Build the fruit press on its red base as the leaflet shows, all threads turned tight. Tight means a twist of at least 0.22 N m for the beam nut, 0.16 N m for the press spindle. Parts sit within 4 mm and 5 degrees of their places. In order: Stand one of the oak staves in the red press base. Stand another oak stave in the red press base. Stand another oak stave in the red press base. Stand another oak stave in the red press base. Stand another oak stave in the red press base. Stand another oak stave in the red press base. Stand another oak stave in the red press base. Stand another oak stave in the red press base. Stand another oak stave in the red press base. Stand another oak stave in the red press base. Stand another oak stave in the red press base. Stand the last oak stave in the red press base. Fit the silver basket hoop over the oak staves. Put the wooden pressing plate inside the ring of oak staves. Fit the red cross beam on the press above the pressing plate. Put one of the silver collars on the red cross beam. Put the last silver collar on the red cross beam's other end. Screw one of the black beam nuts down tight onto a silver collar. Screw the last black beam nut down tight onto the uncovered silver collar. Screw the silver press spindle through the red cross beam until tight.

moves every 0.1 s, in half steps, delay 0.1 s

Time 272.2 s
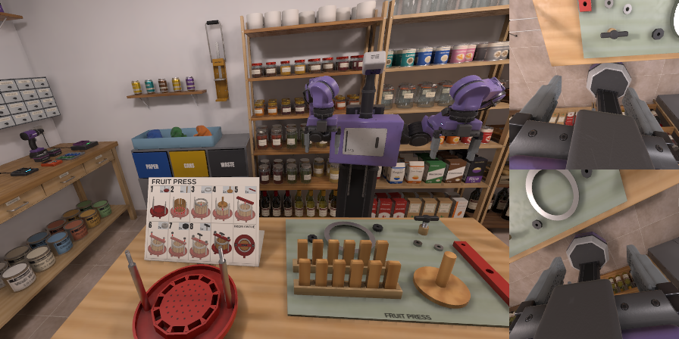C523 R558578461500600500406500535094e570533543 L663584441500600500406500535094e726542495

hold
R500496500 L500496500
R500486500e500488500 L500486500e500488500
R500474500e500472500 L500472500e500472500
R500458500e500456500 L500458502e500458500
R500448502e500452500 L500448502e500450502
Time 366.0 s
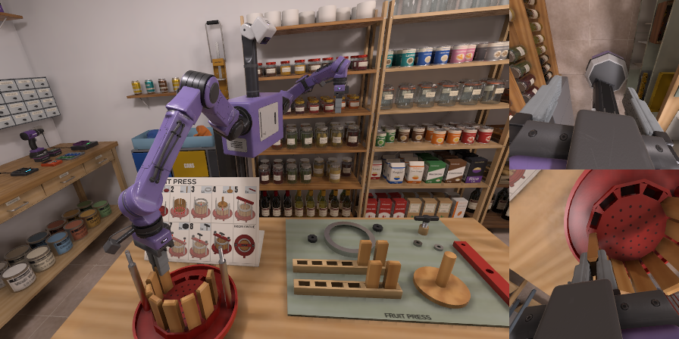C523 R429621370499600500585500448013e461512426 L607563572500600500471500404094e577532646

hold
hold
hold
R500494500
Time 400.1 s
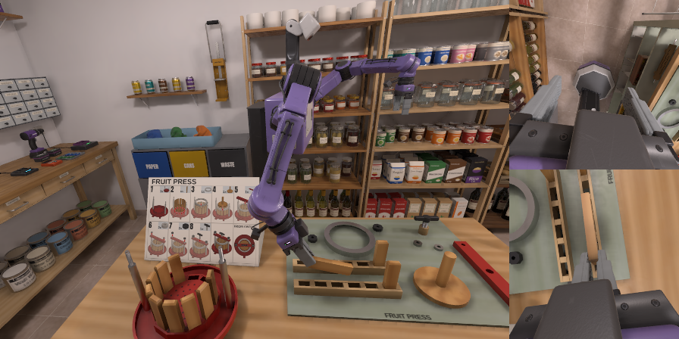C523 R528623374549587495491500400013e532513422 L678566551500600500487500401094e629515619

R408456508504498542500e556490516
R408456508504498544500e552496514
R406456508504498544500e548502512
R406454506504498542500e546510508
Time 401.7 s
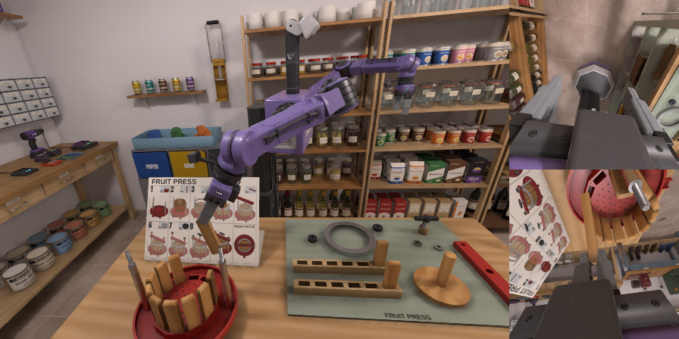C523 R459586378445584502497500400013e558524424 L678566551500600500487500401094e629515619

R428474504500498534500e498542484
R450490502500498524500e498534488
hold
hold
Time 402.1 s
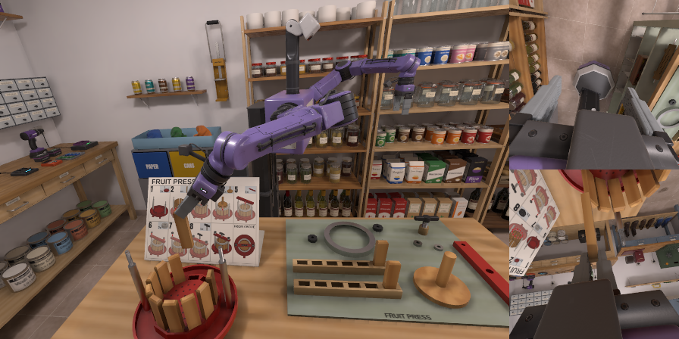C523 R447582379430571501498500400013e557532421 L678566551500600500487500401094e629515619

R500500502
hold
hold
hold
hold
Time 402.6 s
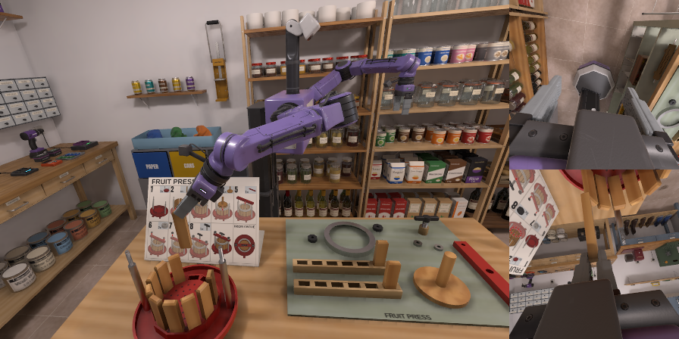C523 R447582379429571501499500400013e557533420 L678566551500600500487500401094e629515619

R498500500
hold
hold
R500500500
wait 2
R500510502500502502500
R500522504
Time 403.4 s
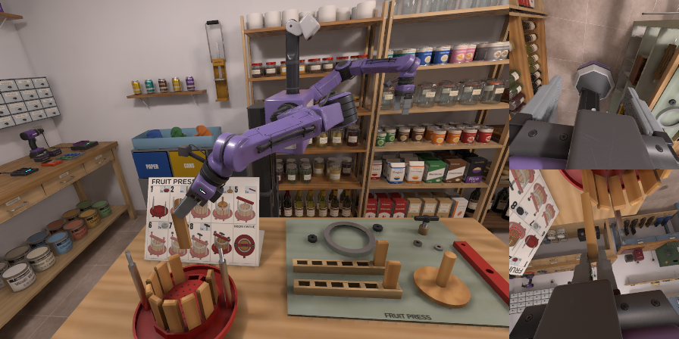C523 R446582379429571501499500400013e557533420 L678566551500600500487500401094e629515619

R500540504
R500554502
R500564500
R500568500
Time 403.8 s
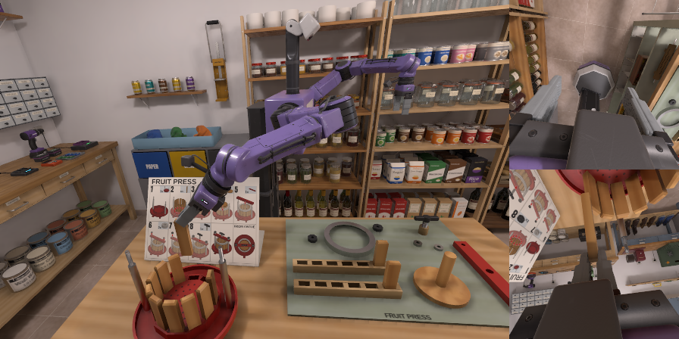C523 R446590379429570502498500400013e557535420 L678566551500600500487500401094e629515619

R500570500e498534492
R500570500
R500566502
R502558500
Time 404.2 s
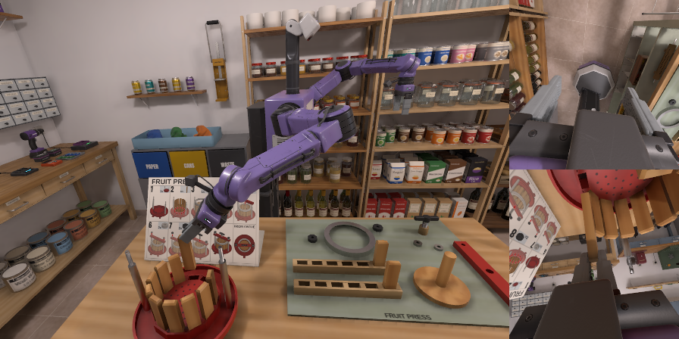C523 R446603379429570502498500400013e556541418 L678566551500600500487500401094e629515619

R502544502
R500530502
R500522500
R500520500
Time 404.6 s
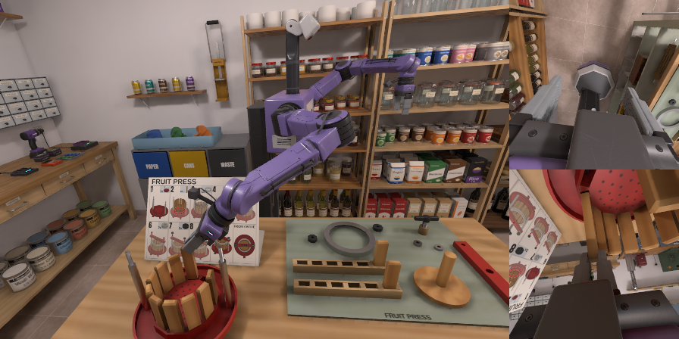C523 R446611379429570502498500400013e555545417 L678566551500600500487500401094e629515619

R500514500
hold
hold
hold
hold
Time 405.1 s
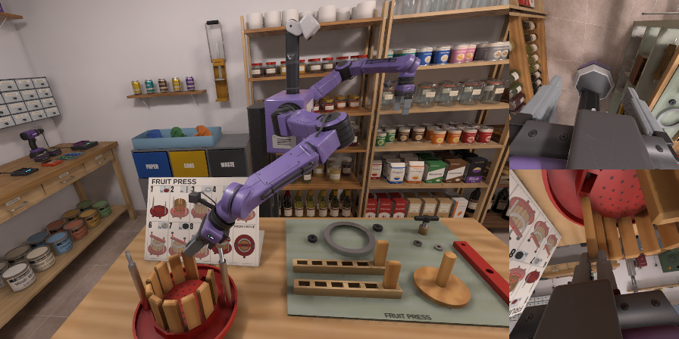C523 R446614379429570502498500400013e554546417 L678566551500600500487500401094e629515619

hold
R500498500
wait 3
R500506500
R500514500
R500520500
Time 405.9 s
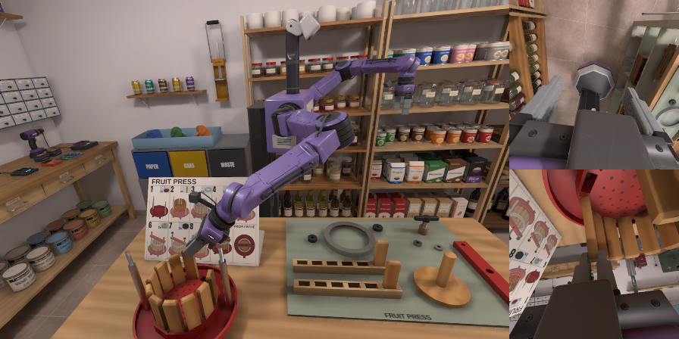C523 R446614379429570502498500400013e554546417 L678566551500600500487500401094e629515619

R500520502
R500514502
R500506502
hold
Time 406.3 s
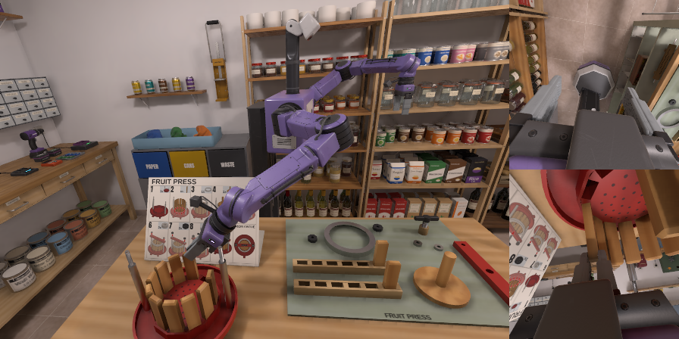C523 R446617379428570502498500400013e554547416 L678566551500600500487500401094e629515619

hold
hold
R500504500500500498513
hold
hold
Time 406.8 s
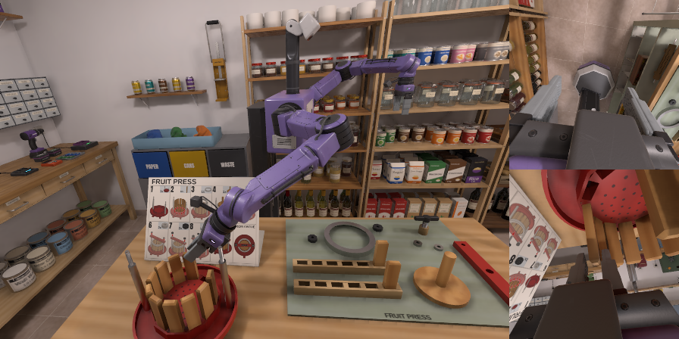C523 R447617379429570501498500400026e554547416 L678566551500600500487500401094e629515619

hold
R500484502
R500454502e512486506
R516430502500500494500e518460512
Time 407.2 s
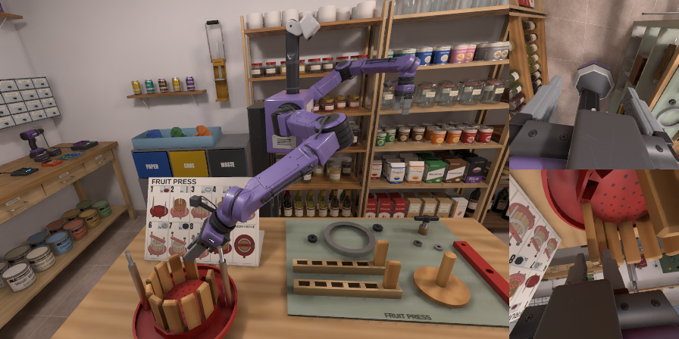C523 R446616379429570501498500400026e554547416 L678566551500600500487500401094e629515619

R546418502500502486500
R582434504500504478503
R610460506500504476500
R626488508500502476500e560454548
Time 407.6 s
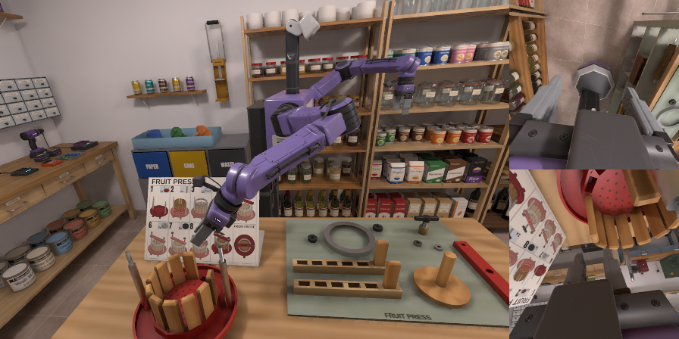C523 R456603380436577502497500400029e559537420 L678566551500600500487500401094e629515619

R632506508500502478500e562468550
R634516508500504478500e560476552
R634520508500504478500e552476552
R634520508500504478500e546472554
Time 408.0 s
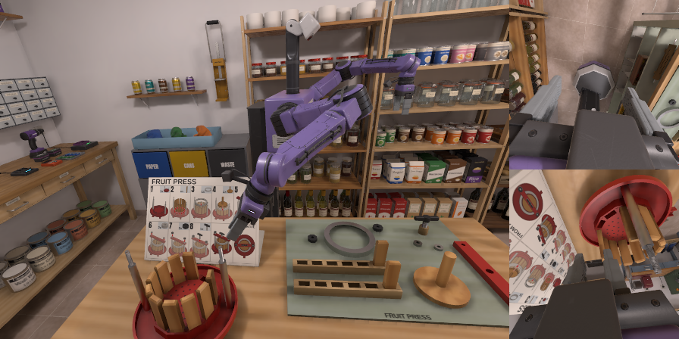C523 R481603382447585502495500400029e570530429 L678566551500600500487500401094e629515619

R634518508500502480500e542474554
R634518508500502480503e536476552
R634520510500502478500e532478552
R634520510500502478500e526476550
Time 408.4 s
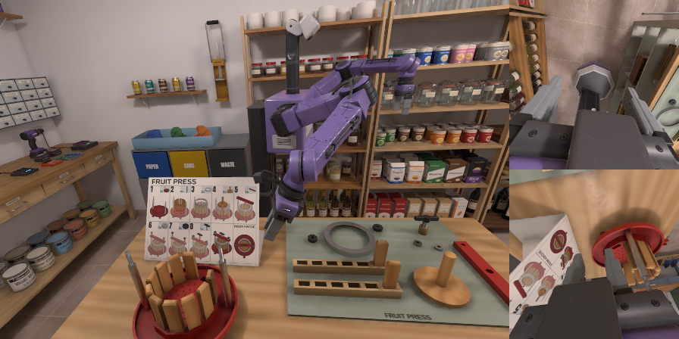C523 R505607383458591502494500400032e578525440 L678566551500600500487500401094e629515619

R634518508500502478500e522478546
R634518506500504478500e520480544
R636518508498504478500e516484542
R636518508498502480503e514484540
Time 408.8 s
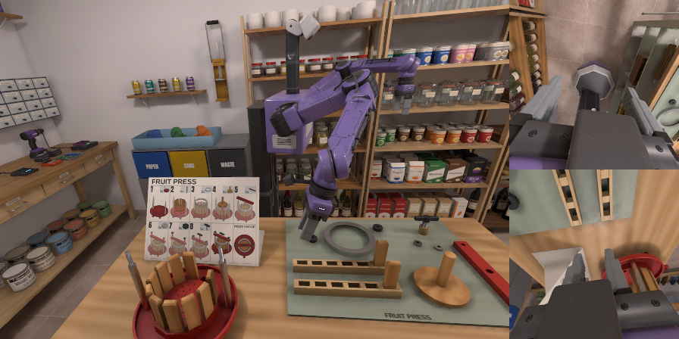C523 R530610385471596502492500400032e583522449 L678566551500600500487500401094e629515619

R636516508498502480500e512486536
R636516508500502478500e510490530
R634518508500502478500e508494526
R634518508498502478500e508496522
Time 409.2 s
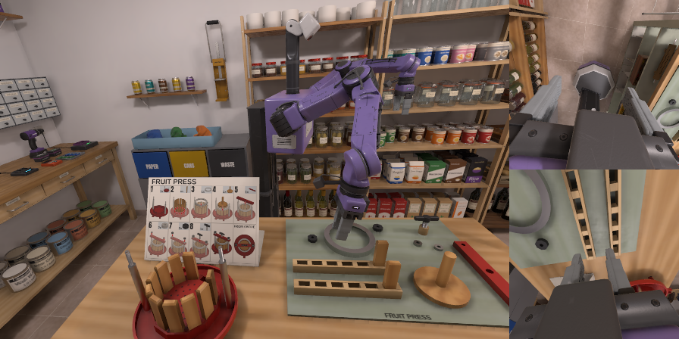C523 R555613387483599501491500400035e586519456 L678566551500600500487500401094e629515619

R636518508498502478500e508498520
R624520508498502480500e508502514
R606524508500502484500e506508506
R572522504500502488500e504508502
